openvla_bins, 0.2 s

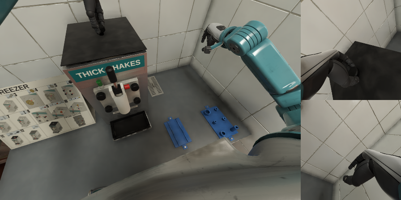R 249 -260 521, -2 9 100, -4 -100 9, 14, tips 15 26 124, 15 68 126, 6 43 74. L -180 -257 389, 1 58 81, 10 81 -58, 28, tips 15 -24 124, 24 -67 126, 6 -67 125. Base. Camera 1343, 0 -57 -82

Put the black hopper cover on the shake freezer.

128 128 128 128 128 128 39 128 128 128 128 128 128 128 128 128 127 131 130 132 130 126 36 128 128 128 128 128 128 128 128 128 128 128 128
